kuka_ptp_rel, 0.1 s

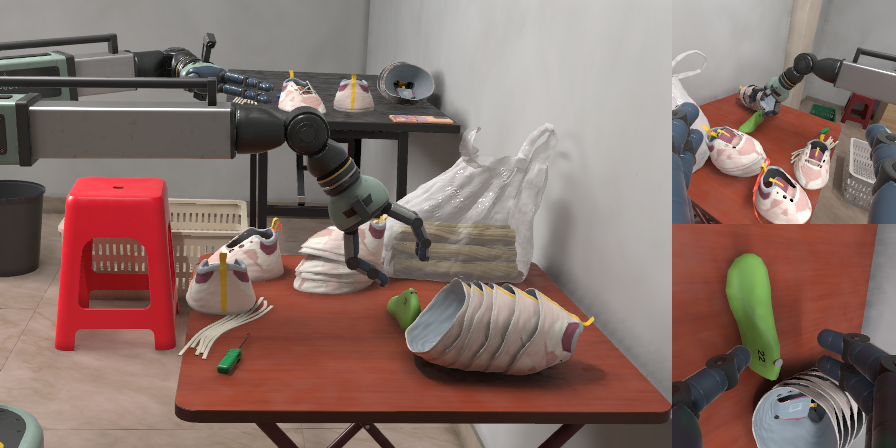R joints 1 92 249 1 -54 -1, 867 -175 95, 61 1 -80, 80 0 61, 52, tips 0 -35 145, 12 34 146, -12 34 146. L joints 29 94 101 86 -94 10, 609 203 292, 43 -90 -7, -90 -43 10, 126, tips 0 75 145, 12 -74 147, -12 -74 147. Torso joints 350. Camera 613 -1459 508, 12 96 -26, 99 -11 5

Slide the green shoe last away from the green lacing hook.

R: PTP_REL {A1 0.19, A2 -0.85, A3 2.2, A4 0.17, A5 0.84, A6 -0.27}
R: GRIP(51.3)
